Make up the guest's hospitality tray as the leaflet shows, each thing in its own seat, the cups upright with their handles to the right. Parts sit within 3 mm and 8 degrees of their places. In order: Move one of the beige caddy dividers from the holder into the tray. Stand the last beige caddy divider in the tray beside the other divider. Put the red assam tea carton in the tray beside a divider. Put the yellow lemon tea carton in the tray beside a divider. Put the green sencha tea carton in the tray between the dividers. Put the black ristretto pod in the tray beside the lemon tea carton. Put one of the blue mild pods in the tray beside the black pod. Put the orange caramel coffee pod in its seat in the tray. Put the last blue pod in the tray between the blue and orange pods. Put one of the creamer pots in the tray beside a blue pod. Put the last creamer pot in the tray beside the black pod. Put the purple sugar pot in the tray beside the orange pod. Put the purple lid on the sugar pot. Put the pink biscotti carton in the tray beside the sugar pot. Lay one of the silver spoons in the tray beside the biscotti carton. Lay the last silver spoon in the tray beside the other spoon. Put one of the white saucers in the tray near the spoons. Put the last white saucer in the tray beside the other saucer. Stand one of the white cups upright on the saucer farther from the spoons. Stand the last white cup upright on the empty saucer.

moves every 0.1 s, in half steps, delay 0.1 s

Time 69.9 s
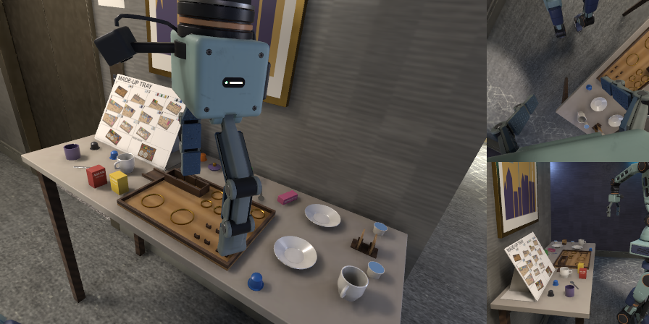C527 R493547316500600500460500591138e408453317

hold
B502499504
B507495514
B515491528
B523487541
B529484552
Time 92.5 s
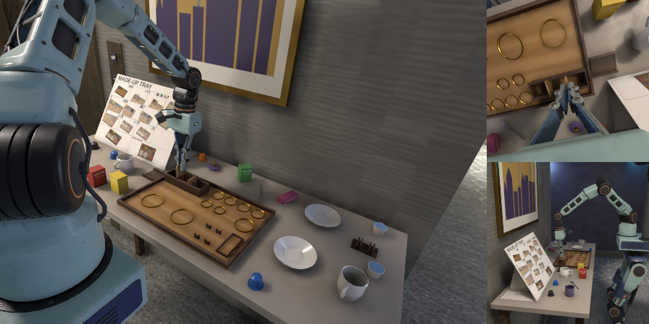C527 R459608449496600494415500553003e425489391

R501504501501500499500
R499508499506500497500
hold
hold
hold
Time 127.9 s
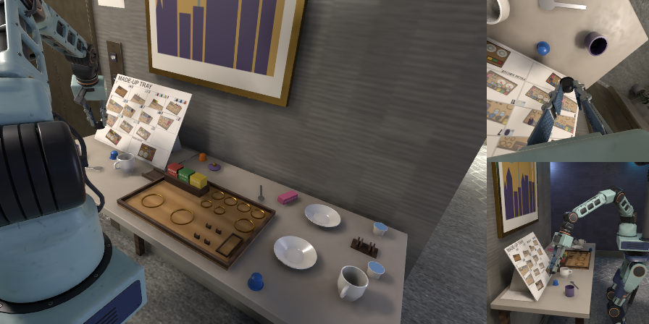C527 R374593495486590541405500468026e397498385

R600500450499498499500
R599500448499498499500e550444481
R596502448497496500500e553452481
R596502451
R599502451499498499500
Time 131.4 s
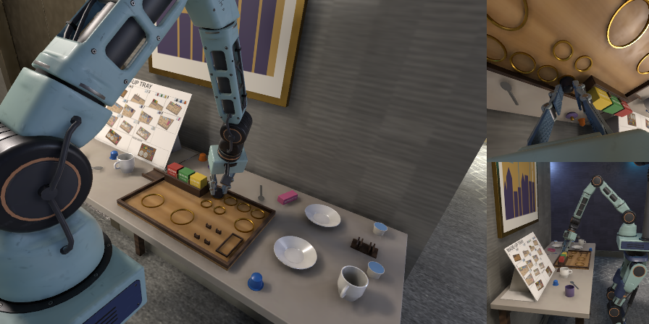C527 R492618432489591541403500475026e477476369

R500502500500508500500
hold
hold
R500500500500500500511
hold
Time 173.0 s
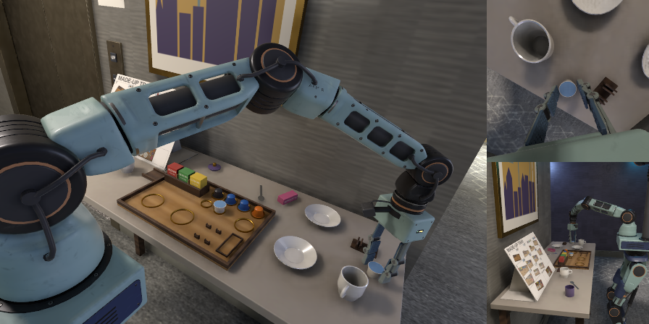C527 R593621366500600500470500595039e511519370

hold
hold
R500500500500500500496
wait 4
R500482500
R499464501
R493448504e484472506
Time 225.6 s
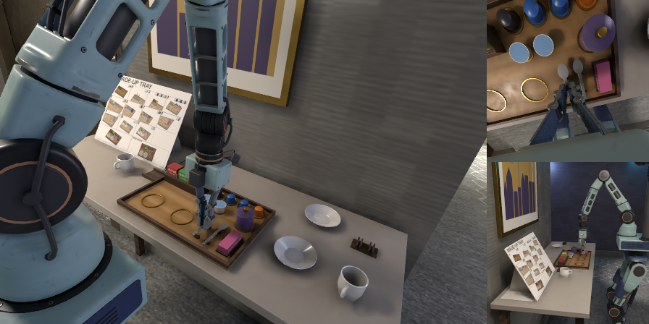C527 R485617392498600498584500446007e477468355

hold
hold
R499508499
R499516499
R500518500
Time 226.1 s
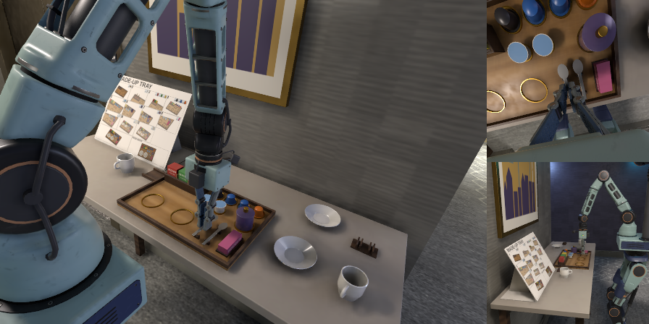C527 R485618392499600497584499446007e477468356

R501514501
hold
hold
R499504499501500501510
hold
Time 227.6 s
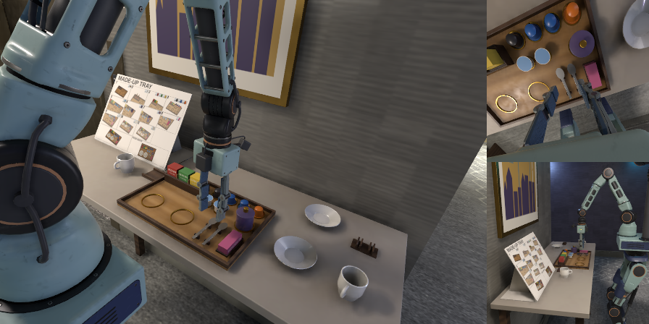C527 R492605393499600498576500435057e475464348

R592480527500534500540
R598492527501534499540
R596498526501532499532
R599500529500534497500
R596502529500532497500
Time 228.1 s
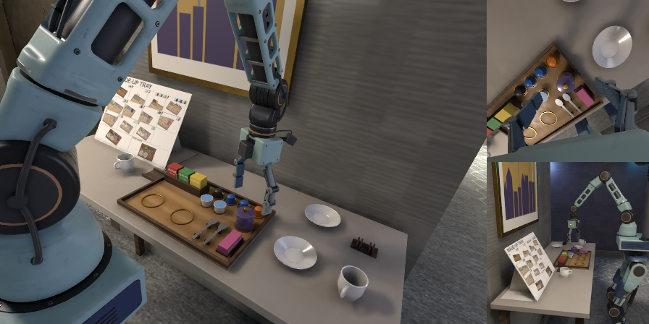C527 R518601400498600499551501414124e483468348

R594502529501532499500
R598500527501534499500
R598500527500534497500
R596500529500532497500
R596504529500532497500
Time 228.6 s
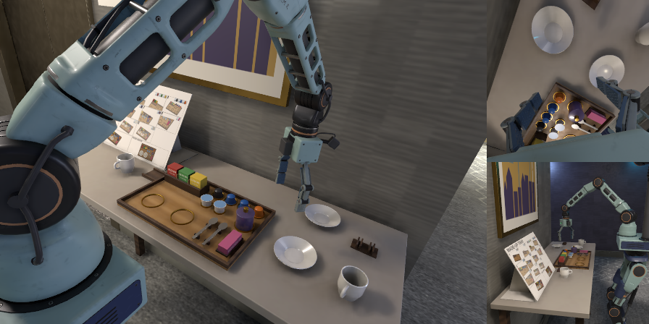C527 R544601408498600499521500402124e495479354

R595510527500534497500
R589524527503532497500
R584538524503532497500
R567548517500528497500
R545550513500524497500
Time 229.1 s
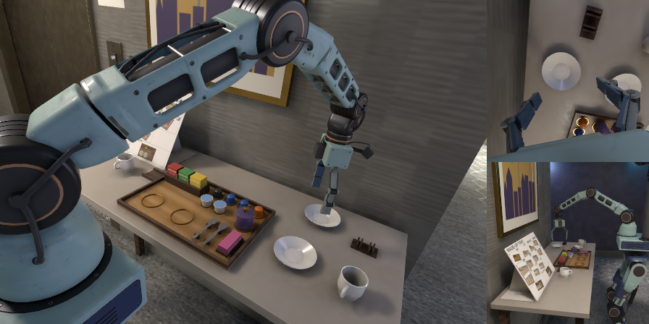C527 R569607414498600500490500400124e507499362

R525544510502518496500
R511532503502510496500
R504516502501504499500
R500506500
hold
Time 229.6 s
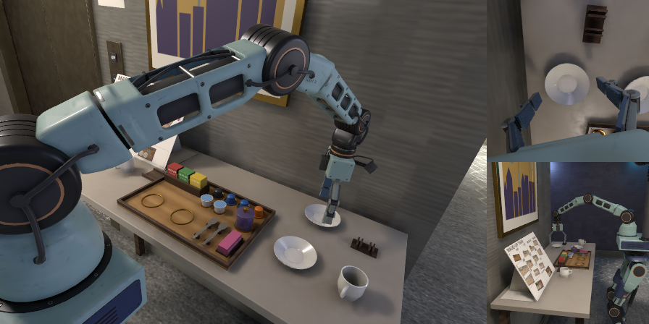C527 R574616416500600500479500402124e511510365

hold
R500510503
R498522504499500499500
R498528504
R500524503
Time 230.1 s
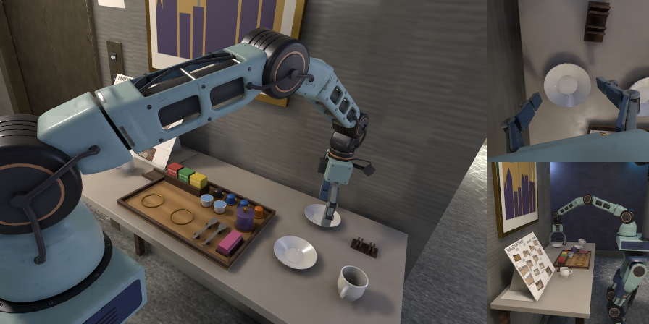C527 R573619416500600500479500402124e511512366

R500520500
R500516500
hold
hold
R500500500500500500479
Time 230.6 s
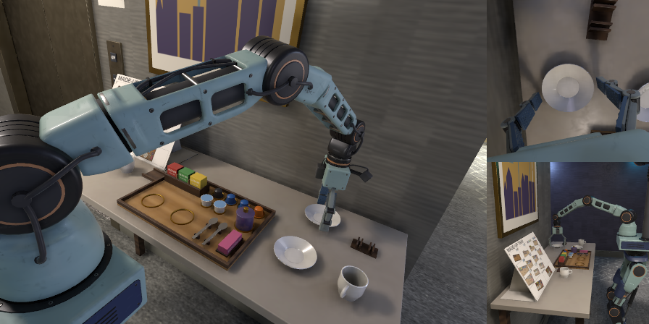C527 R573623416500600500479500402124e512514367

R500500500
hold
hold
hold
hold
R500482500500500500496
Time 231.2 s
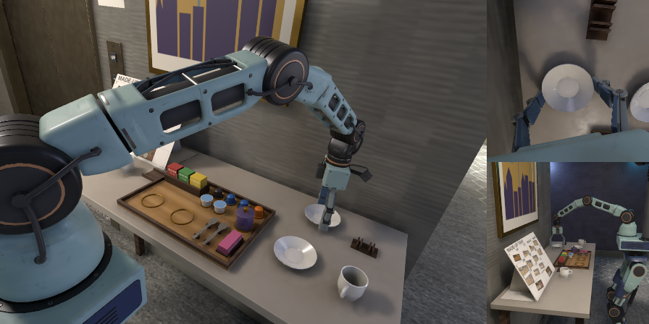C527 R573623416500600500479500402106e512514367

R497460500500502500500
R483442496500510500500e479450498
R463436495500518500500
R437438493500522500500
R413448490500526500500
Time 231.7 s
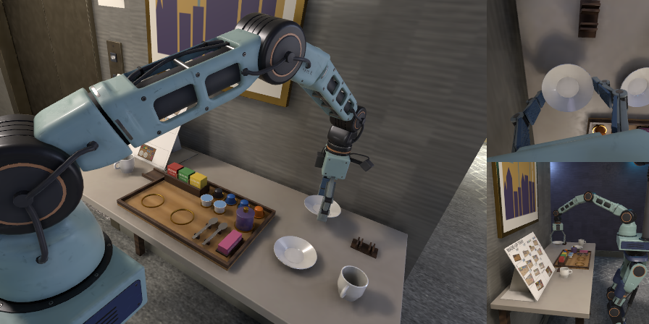C527 R570612416501600500472501404106e508504366

R402462487499528501500
R396470487499528501500
R393478486499528501500
R392484488500528503500
R393490486500528503500
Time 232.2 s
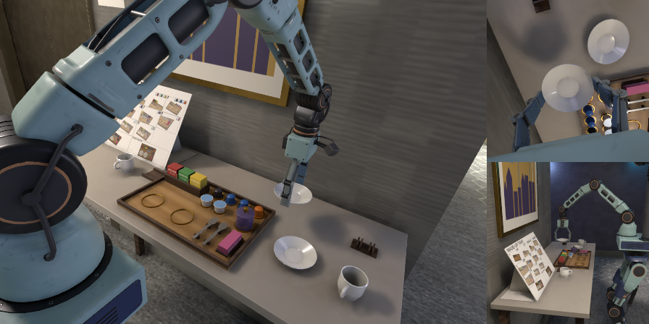C527 R543602413502600501448501415106e490481363

R393494486499528501500
R390496486499528501500
R390500486499528501500
R393506486500528503500
R392510488500528503500
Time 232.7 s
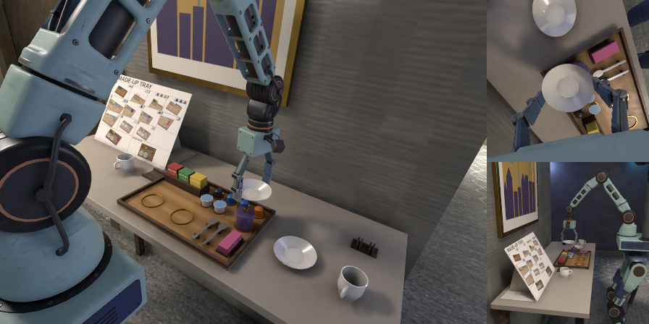C527 R513601410501600501427501432106e473469360

R394514488499528501500
R393518486499528501500
R396526487499528501500
R402534487500528503500e454500520
R416542490500526503500e462508529
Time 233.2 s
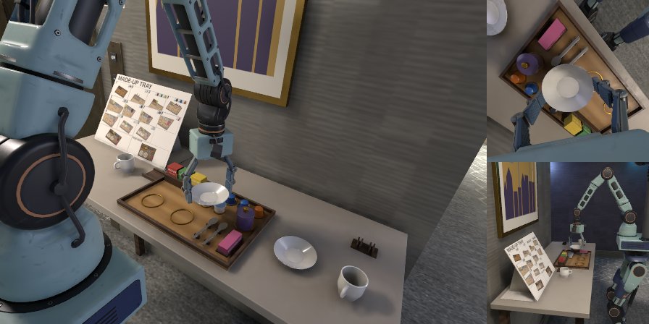C527 R483606406501600500411501455106e459464361

R434546493500522500500e476514533
R461542495500516500500e490518531
R482532498501510501500e500516524
R493518498
hold
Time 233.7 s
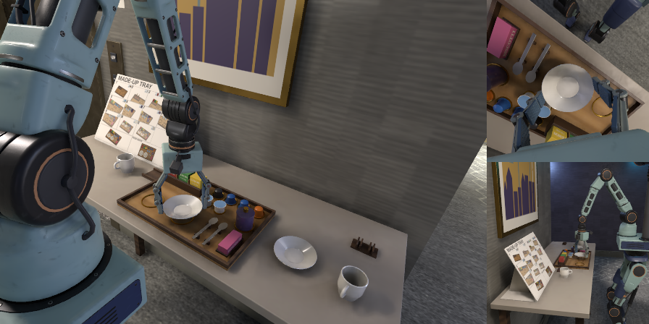C527 R468617405501600500404501472106e452468369

hold
hold
R501508501499502501500
R503516503499506501500
R501514501500518500500
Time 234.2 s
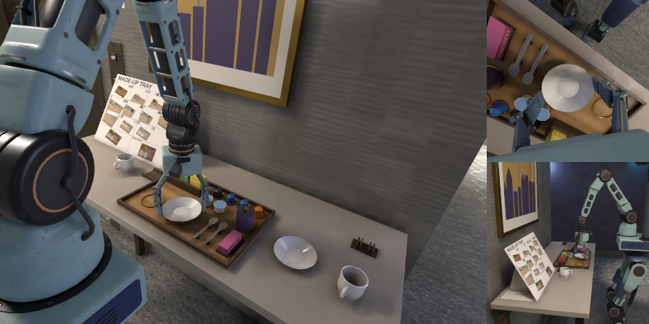C527 R468619405500600500404500473106e453468370

R500508500500530500500
R499506499500536500500
R500506500500534500500
R500502500500522500500
hold
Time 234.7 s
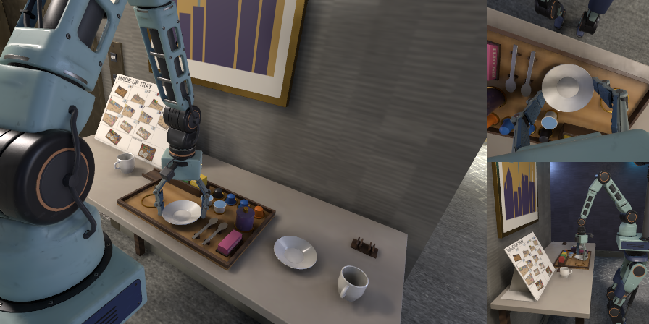C527 R468621405500600500400500501106e452470373

hold
R500500500500500500510
hold
hold
hold
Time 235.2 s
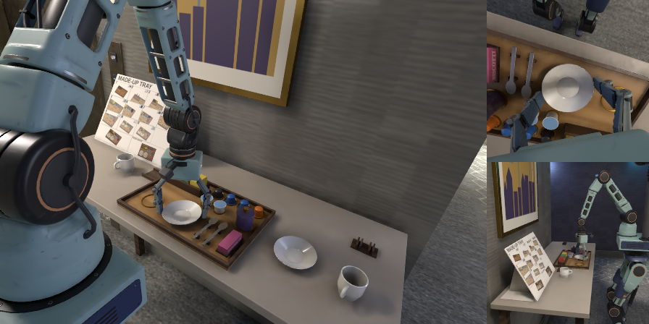C527 R468621405500600500400500502116e452471374

R500498500
R500482500
R503462500500500500508
R510446496497502500500
R523442490494506500500
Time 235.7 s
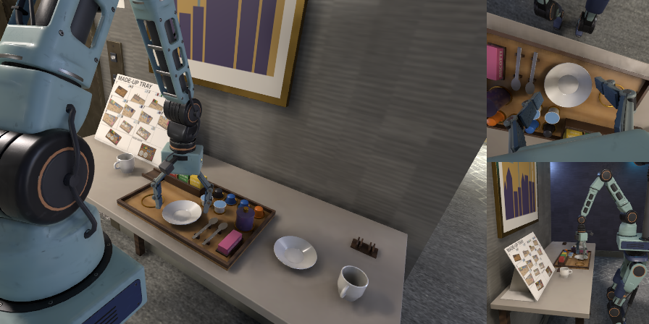C527 R469615405500600500400500503123e451468370

R553452481492510500500
R582464471489512499500
R598482465487512501500
R602496464487512501500
R602500464487512501500
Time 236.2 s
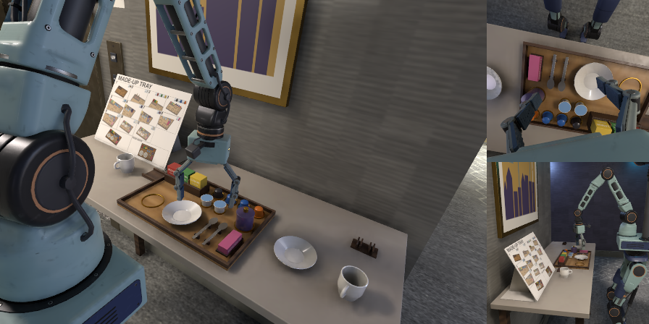C527 R488605398499600491401500512124e454464364

R604500462487514501500e543526523
R602500464487514501500e544530525
R602500464487512501500e550534522
R604500462487512501500e553536519
R602502464489512502500e556540520
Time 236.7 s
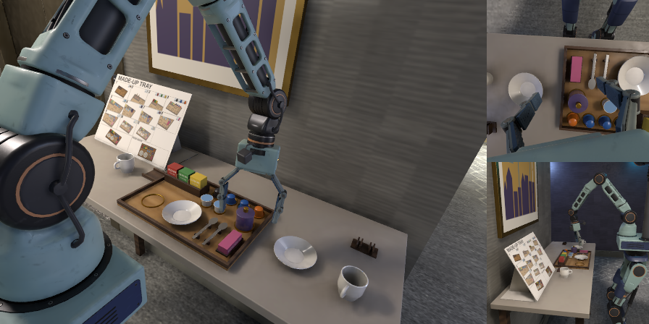C527 R516605387494598479403499524124e468472369

R602504464489512502500
R598510465490512501500
R582522471490512501500
R565536476490510501500
R539540486493506501500
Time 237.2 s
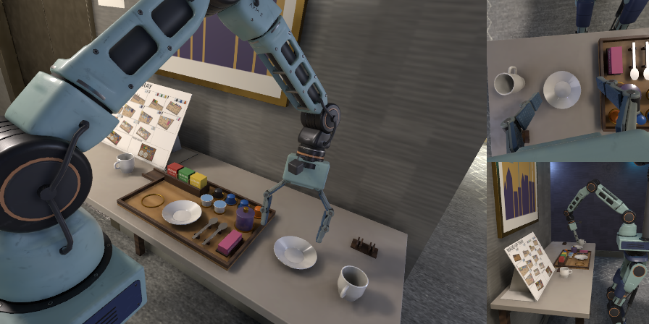C527 R541609378488595470407499536124e484485373

R519534494496504498500
R506518500499502499500
R500506500
hold
hold
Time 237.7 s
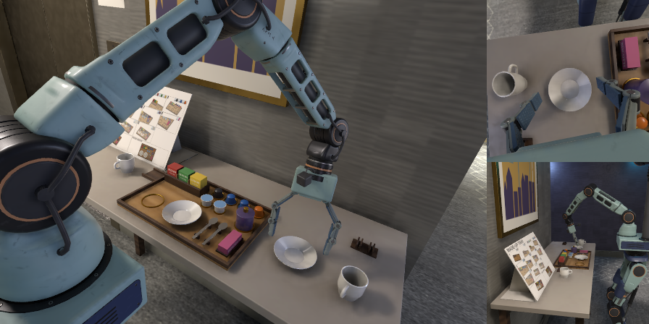C527 R545615376487594468408500538124e491493376

R500512503
R501524504
R501526504
R501524501
R500520500
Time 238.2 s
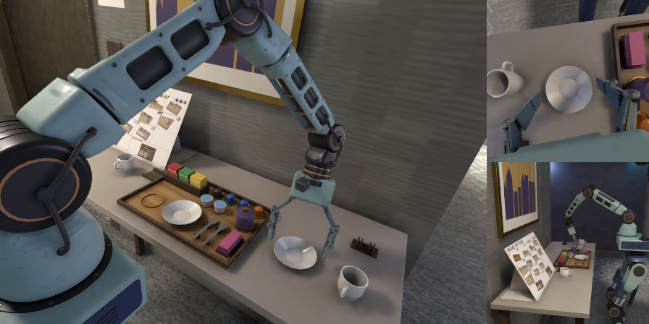C527 R545619377487594468408500538124e492495377

R500516500
R500510500
hold
hold
R500500500500500500479
hold
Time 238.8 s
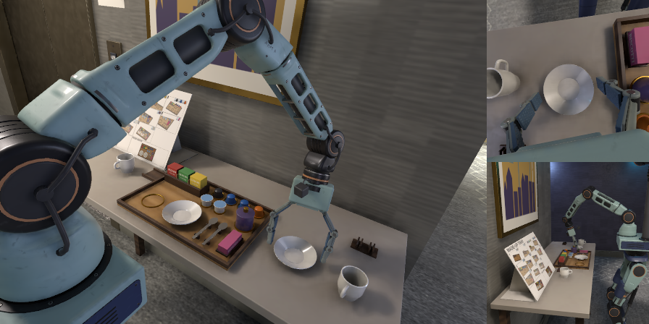C527 R545622377487594468408500538124e493497378

hold
hold
hold
hold
R500500500501500499492
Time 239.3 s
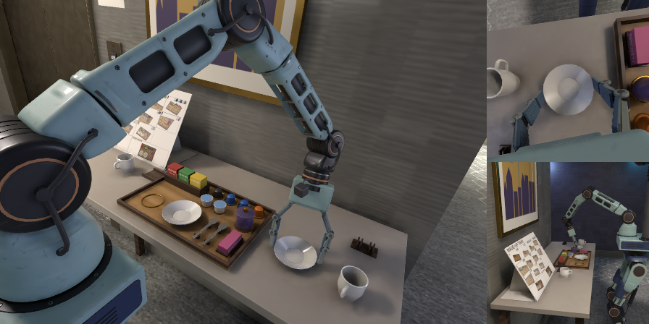C527 R545622377487594468408500538109e493497378

hold
R500500500500500500500
hold
hold
R500480500
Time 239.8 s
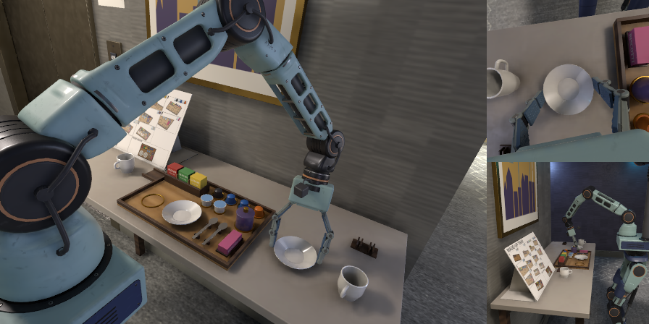C527 R545622377487594468408500538109e493497378

R500460500
R494442503500498500500
R484434506500494500500
R458432516500490500500
R434438528499488501500
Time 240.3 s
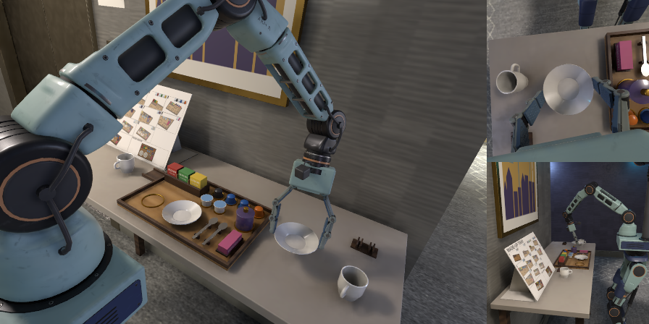C527 R543609378489594469406501535109e488489375

R416456536499488501500
R406474539499488501500
R402490541499486501500e434474508
R400498542499486501500
R400500542499488501500
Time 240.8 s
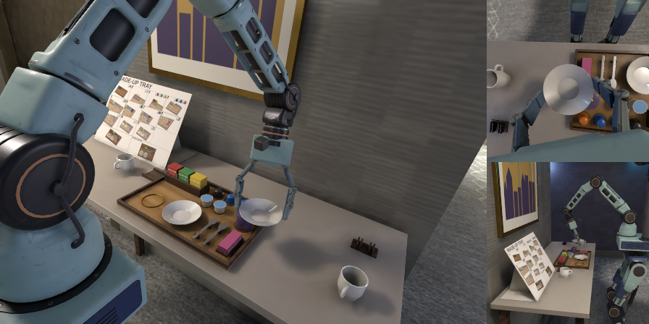C527 R518601389493594467403501523109e470477374

R400498542500488500500
R399498543501486501500
R400500542501486501500
R403500542499488501500
R402500541499488501500
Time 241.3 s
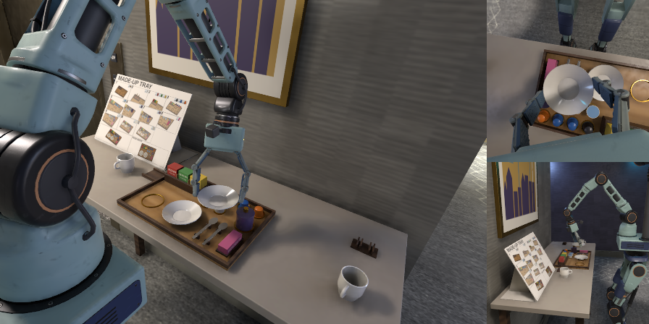C527 R491601401498594466401501510109e455473375

R399500543500486500500
R399500543501486501500
R400502542501488501500e453506511
R402508541501488501500e453512516
R403522542500486500500
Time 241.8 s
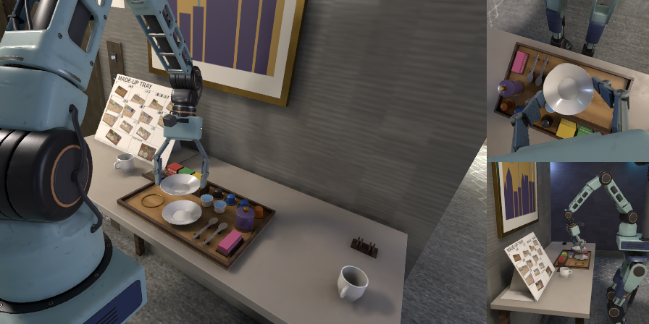C527 R463601413502594466400501498109e442473377

R409536540499486501500
R429550532501488501500
R451556520501490501500
R473550511501492501500
R488536505
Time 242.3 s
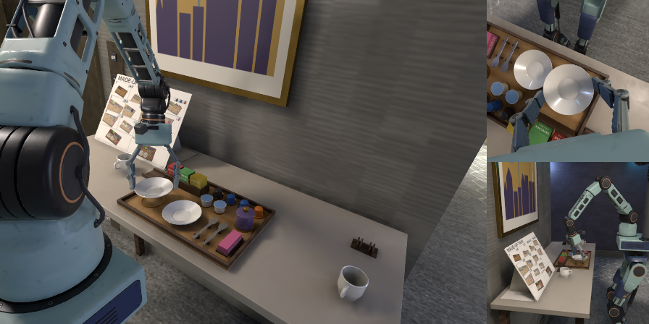C527 R444613421506594465401501486109e432481386

R497520503
R500506500
hold
hold
R500508500501498499500
R499516499501492499500
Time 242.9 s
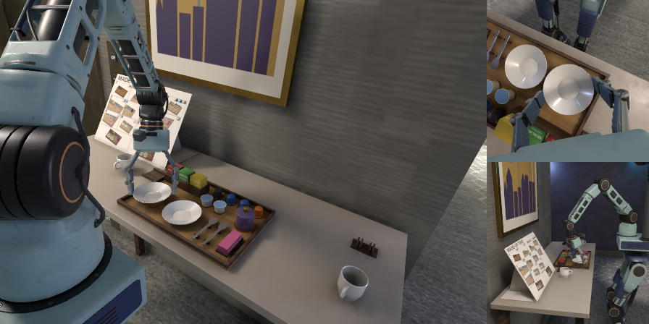C527 R443617422506594466401501485109e432484388

R499514499500480500500
R499508499500470500500
R499506499500464500500
R499504499500466500500
R499502501500480500500
